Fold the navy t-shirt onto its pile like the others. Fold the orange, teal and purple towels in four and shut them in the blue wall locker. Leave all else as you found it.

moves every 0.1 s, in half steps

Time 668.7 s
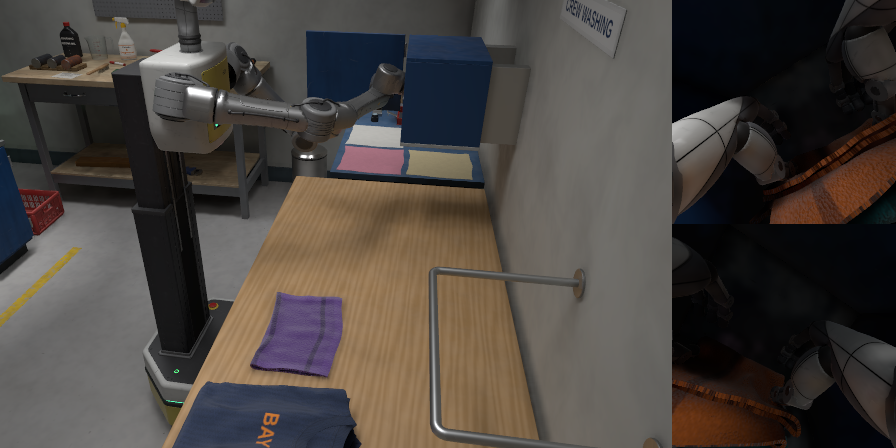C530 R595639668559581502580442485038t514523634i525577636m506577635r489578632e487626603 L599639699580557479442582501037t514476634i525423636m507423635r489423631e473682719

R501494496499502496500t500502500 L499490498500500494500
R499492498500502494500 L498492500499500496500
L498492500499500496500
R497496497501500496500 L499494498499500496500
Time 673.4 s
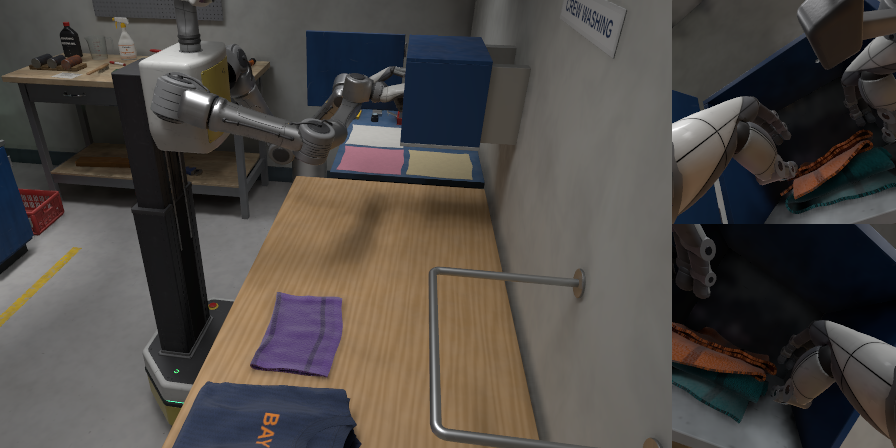C530 R574641663567574497573433484036t514524634i525577636m506577635r489578632e486637588 L566634700586545478453588500037t514476634i525423635m507423635r489423631e451696721

R550512490e502492515 L522508495
R550504490e504488517 L520506495
R546498491e503488519 L518504494
R539496493e503486519 L514504493
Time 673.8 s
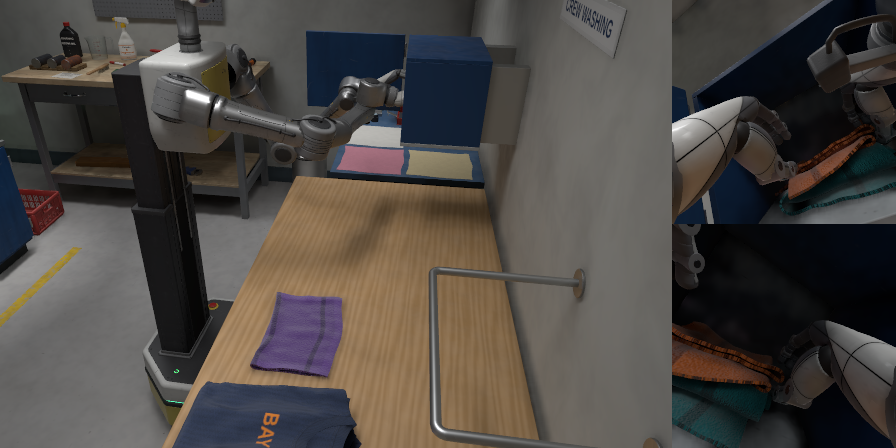C530 R585643661567574496573434484036t514524634i525577636m506577635r489578632e486635591 L572636700586546478453588500037t514476634i525423635m507423635r489423631e453695719

R526496494 L510500494
R514496495 L505498495
R505496497
hold
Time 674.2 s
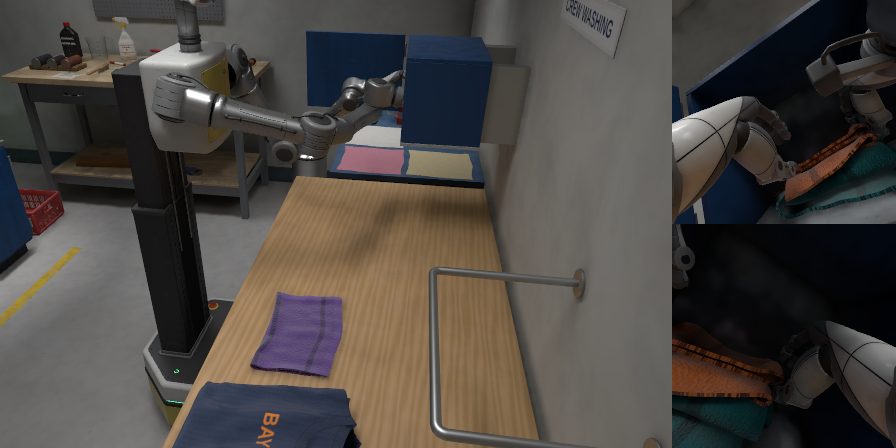C530 R590643660567574497573433484036t514524634i525577636m506577635r489578632e487633593 L574636699586545478453588500037t514476634i525423635m507423635r489423631e455695718

hold
hold
R497490503
R500482508
R500478515 L496498499
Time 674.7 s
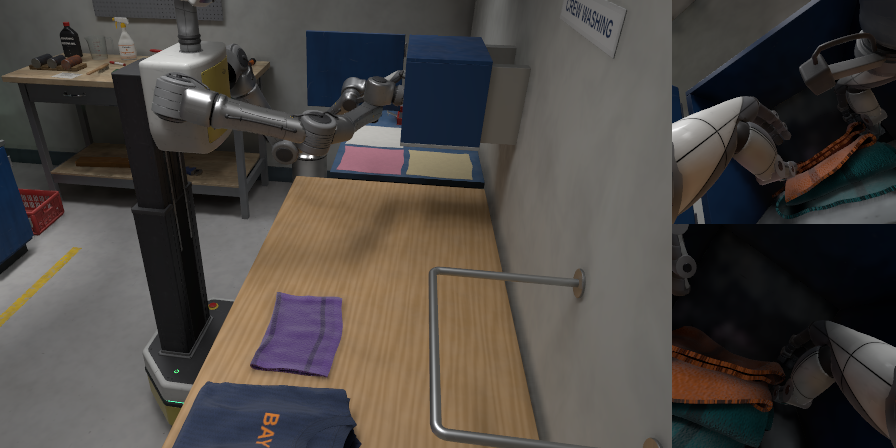C530 R590642662567574497573433484036t514524634i525577636m506577635r489578632e487632594 L574636699586545478453588500037t514476634i525423635m507423635r489423631e455695718

R502480515
R502482515
R503484513
R502488509
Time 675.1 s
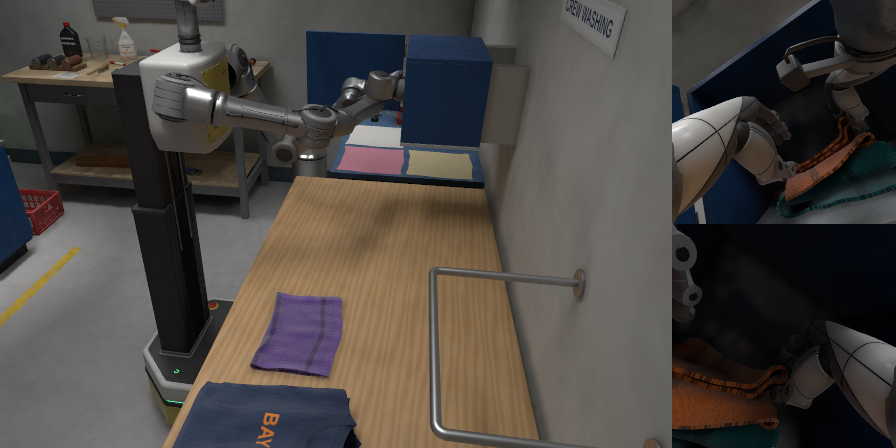C530 R592638665567574497573433484036t514524634i525577636m506577635r489578632e487629599 L573637699586545479453588500037t514476634i525423635m507423635r489423631e454695718

R499492506
R495494503
hold
hold
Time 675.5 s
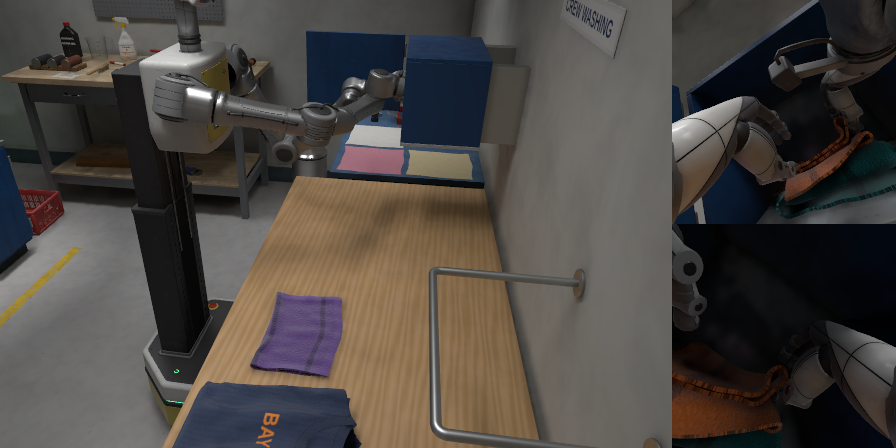C530 R592637666567574497573433484036t514524634i525577636m506577635r489578632e487629600 L573637699586545478453588500037t514476634i525423635m507423635r489423631e454695718

hold
R499498498492500500500 L500498502
R500498498483500502500 L500498508502498499500
R500498498479500503500 L501498511502496499500
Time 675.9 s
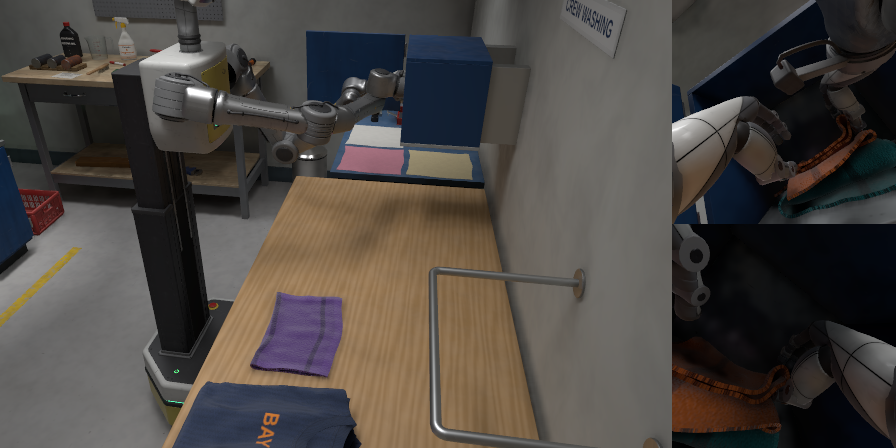C530 R592637666566574491574433490036t514524634i525577636m506577635r489578632e487628601 L574637701587545480454589500037t514476634i525423635m507423635r489423631e454694719

R499498498479500503500 L501498511502496499500
R499498496479500503500 L502498509502496499500
R499498498479500503500 L500498508502496500500
R499498498479500503500e500484523 L500498508502496500500
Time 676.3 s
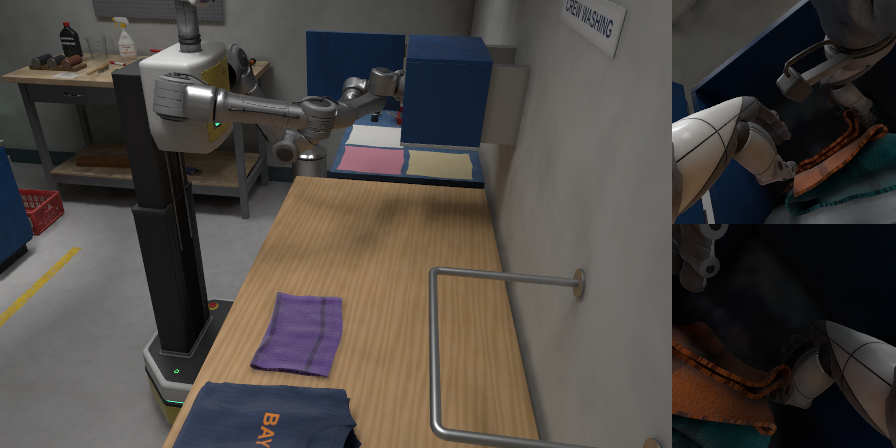C530 R593638666565573479575434501036t514524634i525577636m506577635r489578632e487625604 L575637703587545483454589500037t514476634i525423635m507423635r489423631e455694719

R499498498479500503500 L500498508502496499500
L500498506502498499500
R497498497496500501500
hold
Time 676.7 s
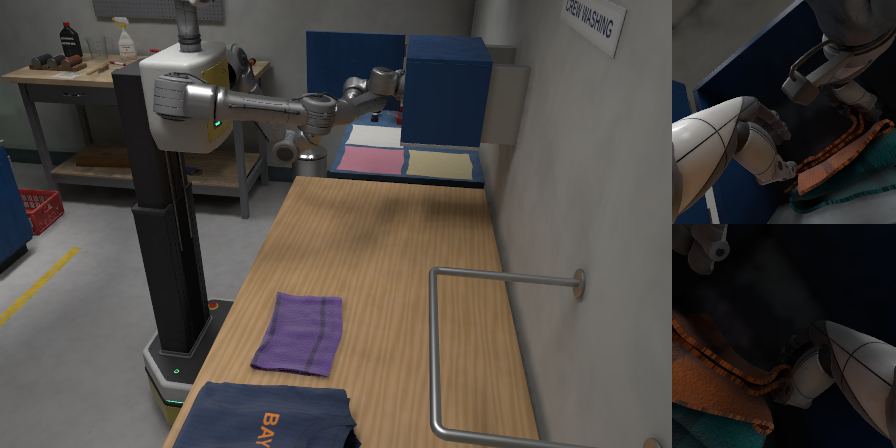C530 R593638665564572473576435506036t514524634i525577636m506577635r489578632e487623606 L575637704588545484454589500037t514476634i525423635m507423635r489423631e455694719

hold
R494500499t500501500i500498500m500498500r500498500
R490502500t501504500i500495500m500495500r500495500
R490502500i500495500m500495500r500495500
R490500498t501504500i500494500m500495500r500494500
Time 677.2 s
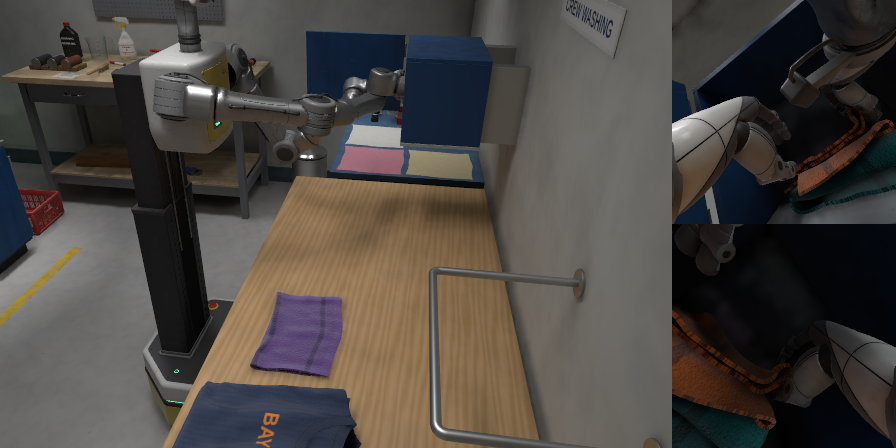C530 R592638666564572473576435506029t515527634i525572636m506572636r489574632e487624606 L575637704588545484454589500037t514476634i525423635m507423635r489423631e455694719

R490500498t501503501i500494500m500495500r500494500
R490502500t500503501i500494500m500495500r500494500
R490502500t501504500i500494500m500495500r500494500
R490502500t501506500i500494500m500494500r500494500
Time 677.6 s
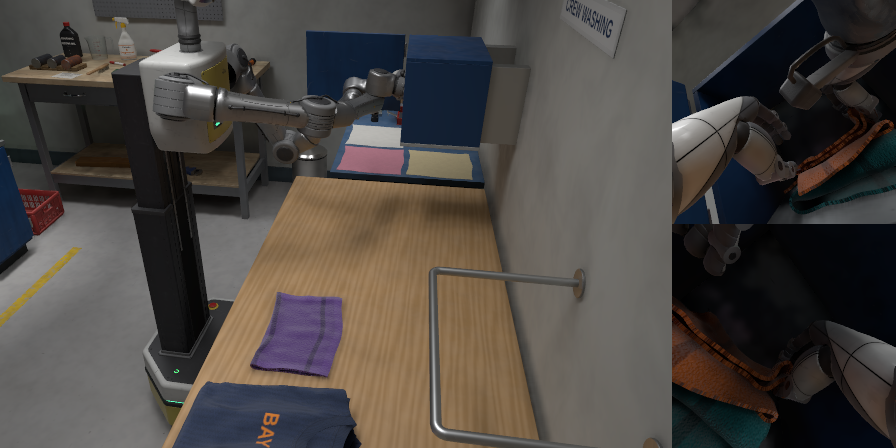C530 R591639666564572473576435506018t515531635i525565636m506566636r489566632e487625605 L575637704588545484454589500037t514476634i525423635m507423635r489423631e455694719

R492500500t501506500i500494500m500494500r500494500
R492500500t501505500i500494500m500494500r500494500
R490502498t501506500i500494500m500494500r500494500
R491502496t501506500i500493500m500494500r500494500
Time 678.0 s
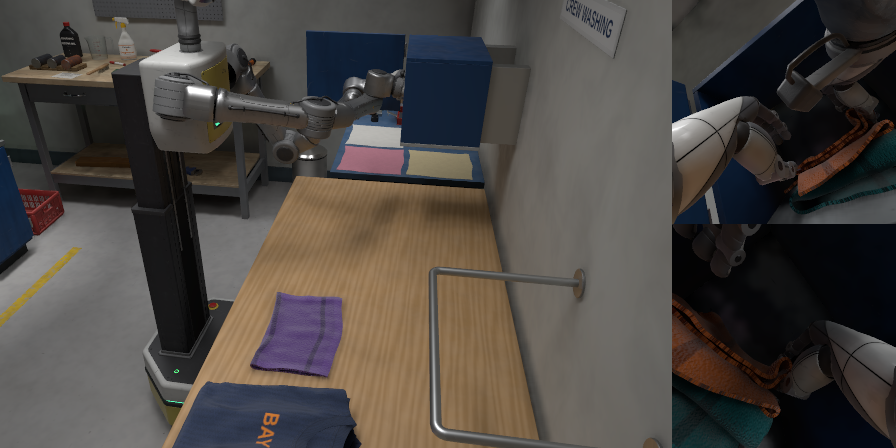C530 R590640666564572473576435506005t516538635i525558636m506559636r489559632e487626605 L575637704588545484454589500037t514476634i525423635m507423635r489423631e455694719

Rt501506500i500493499m500494500r500494500
R494500499t501506499m500494499r500494500
Rt501508499
Rt501510497i498493498
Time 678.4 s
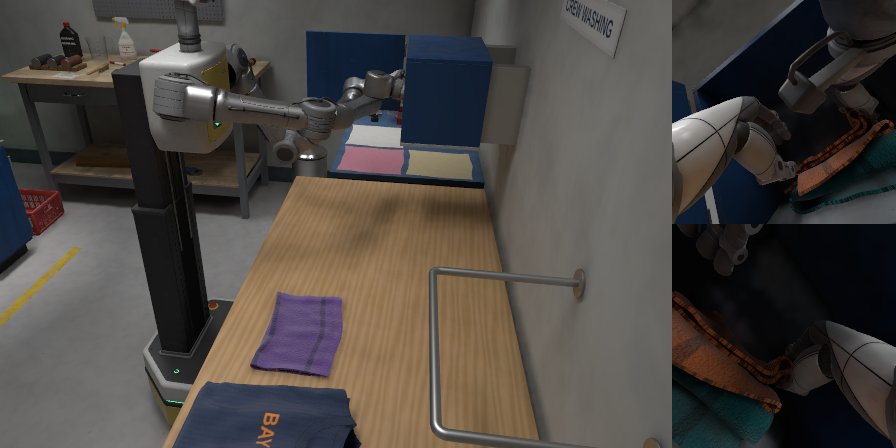C530 R589641666564572473576435506000t517540635i526556636m506552635r489552632e487626604 L575637704588545484454589500037t514476634i525423635m507423635r489423631e455694719

Rt503523491i496486494m500496497
Rt504535484i493478490m499492495
Rt505537482i493477489m499491495
Rt505536482
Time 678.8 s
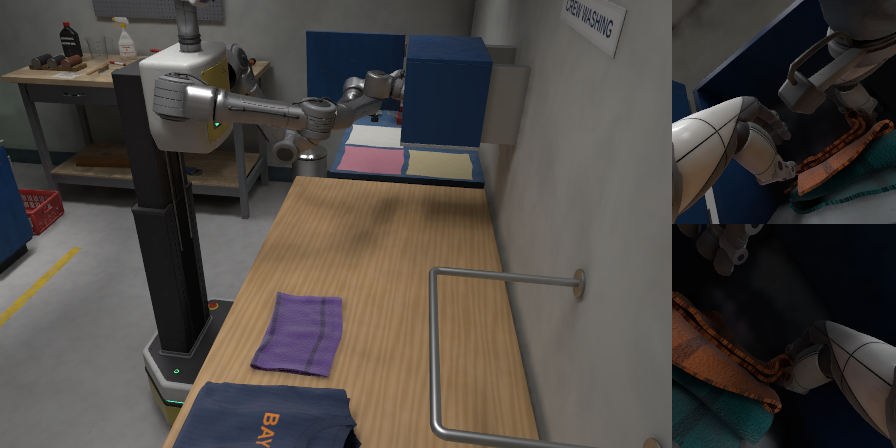C530 R589641666564572473576435506000t517543635i527556636m505547633r489551632e487626604 L575637704588545484454589500037t514476634i525423635m507423635r489423631e455694719

Rt504535482m500495497
Rt504535482
R497496497t504535483
R495490497507500498500t504535483
R493484496513500497500t504535483
R491482496515500498500t504535483
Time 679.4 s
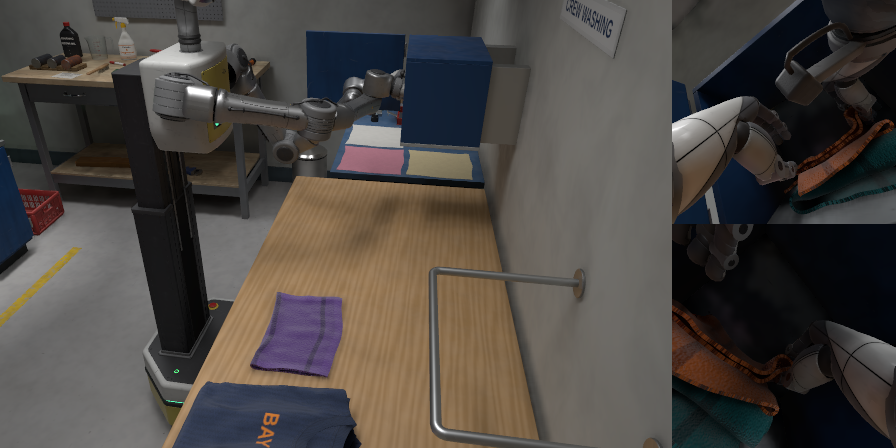C530 R589639666565573476575434503000t517543635i527557637m505547632r489551632e487626603 L575637704588545484454589500037t514476634i525423635m507423635r489423631e455694719

R491480496517500496500t504535483e504496491
R491478494517500496500t504535483
R491478494516500496500t504534483
R491480496516500496500t504534483
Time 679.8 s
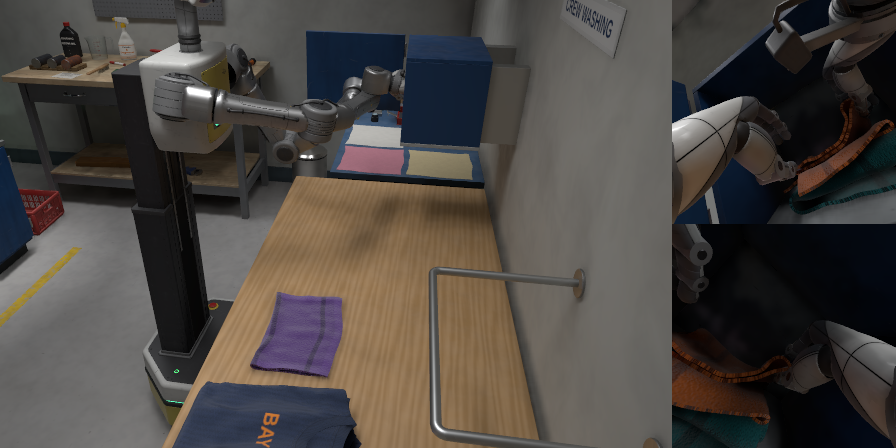C530 R587635666566573485573432495000t517544635i527557637m505547632r489551632e488626599 L575637704588545484454589500037t514476634i525423635m507423635r489423631e455694719

R493482496515500498500t504534483
R495488497509500498500t504534483
Rt504534483
Rt504534483
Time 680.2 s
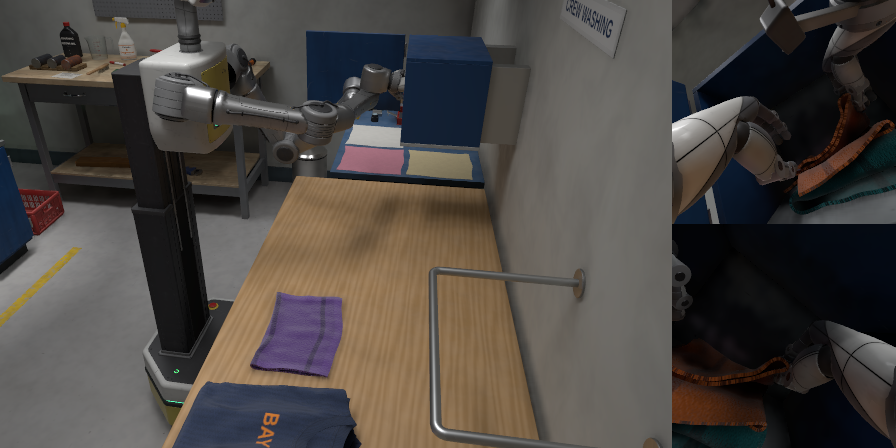C530 R587633666568573490572432490000t517544635i527557637m505547632r489551632e488627598 L575637704588545484454589500037t514476634i525423635m507423635r489423631e455694719

Rt504534483
Rt504534483
Rt504534483
R496494499502500500500t504534483 L498496493t499504500i500496500m500496500r500495500
R496490501506500500500t504534483 L499494487500502500500t499505500i500494500m500494500r500494500
R493484504510500500500t504534483 L502494476500506502500
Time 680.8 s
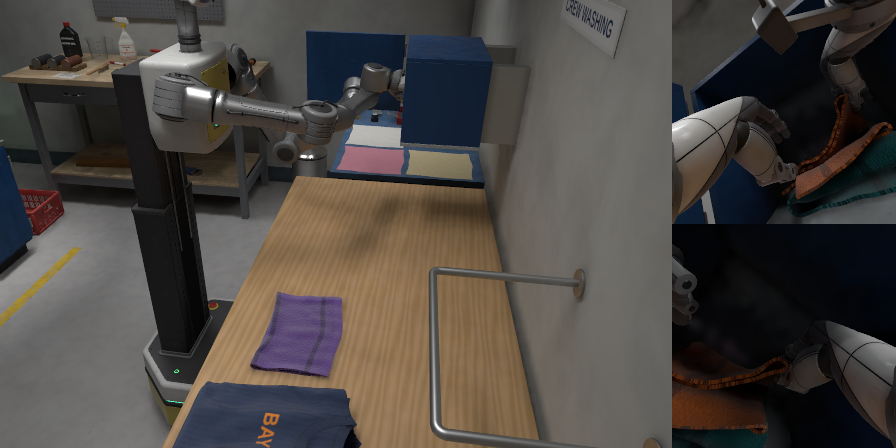C530 R587632666568573492572432488000t517544635i527557637m505547632r489551632e488627598 L576636703588545483454589501045t514480634i525419635m507418635r489418631e455694719

R492478506514500501500t504534483 L505494464501510502500
R492474506515500500500t504534483 L507494456501512502500r500499500
R495476505513500499500t504534483 L507494454501512502500
R495482505511500499500t504534483 L507496454501512502500
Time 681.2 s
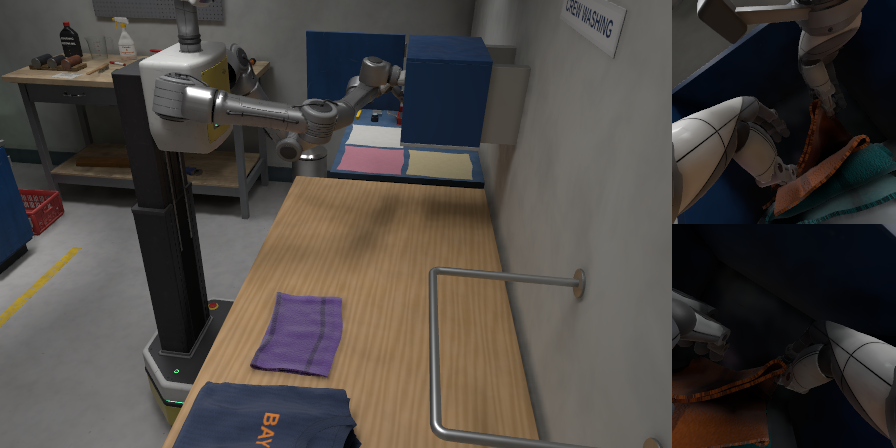C530 R586628668567574500573434482000t517544635i527557637m505547632r489551632e488626599 L578636694585547477453588505048t513481634i525417635m507417635r489417631e459692719

R495486503509500498500t504534483 L509500455500510502500
R496490501507500498500t504534483 L508500461500510502500
R496494499506500500500t504534483 L504498468
R496496499504500499500t504534483 L502498482500504500500
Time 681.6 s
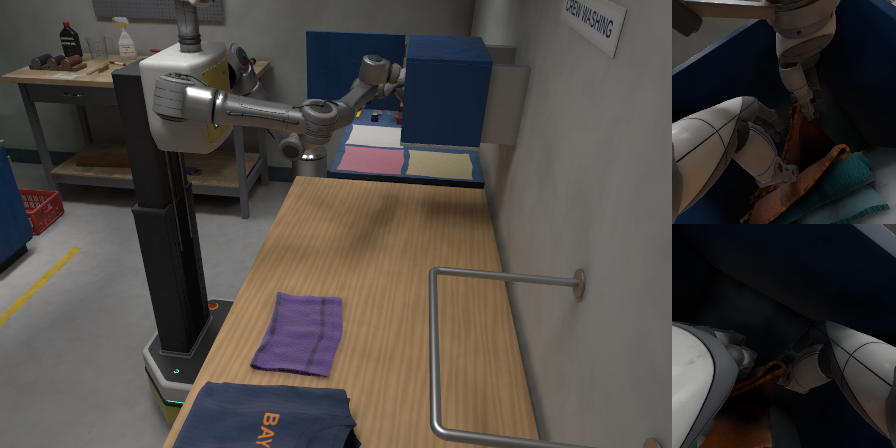C530 R586626669568573503572434478000t517544635i527557637m505547632r489551632e488626599 L580636686583548472452587508048t513481634i525417635m507417635r489417631e461691718

Rt504534483
Rt504534483
Rt504534483
Rt504534483
Rt504534483
Rt504534483 L499498498
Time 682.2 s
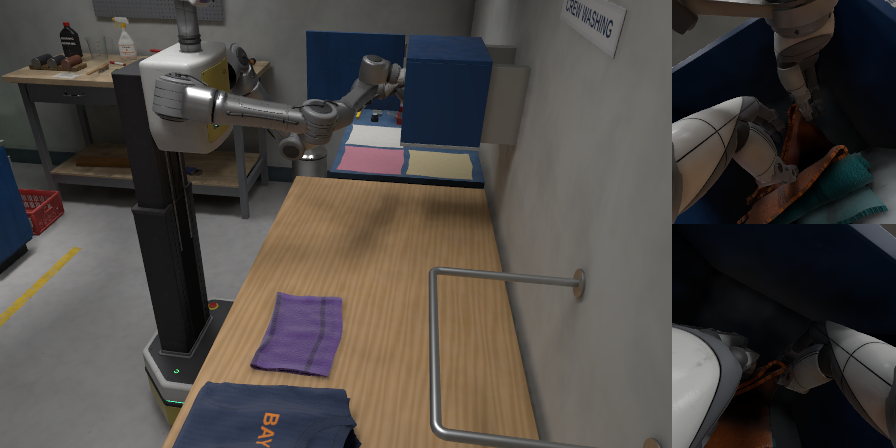C530 R586626669568573504572434478000t517544635i527557637m505547632r489551632e488627599 L580636686583548471452587508048t513481634i525417635m507417635r489417631e462690719

Rt504534483 L503498497
Rt504534483 L511496497
Rt504534483 L522496495
Rt504534483 L530496495
